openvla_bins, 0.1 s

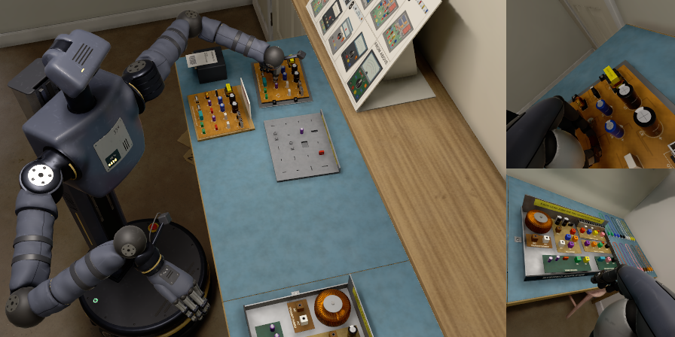R -165 314 1395, 6 63 77, 87 35 -35, 96, tips 15 -12 123, 21 106 124, 4 106 125, -13 107 122, -28 104 102. L 83 -347 2182, 6 62 78, 16 77 -62, 2, tips 15 -36 123, 15 -61 125, 6 -45 63, -10 -43 56, -22 -42 51. Base. Camera 1486, -6 -64 -77

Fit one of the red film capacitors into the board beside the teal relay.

128 128 128 128 128 128 255 128 128 128 128 128 128 128 128 128 128 128 128 128 128 128 128 128 128 128 128 128 0 128 128 128 128 128 128 128 128 128 128 128 128 128 128 128 128 128 128
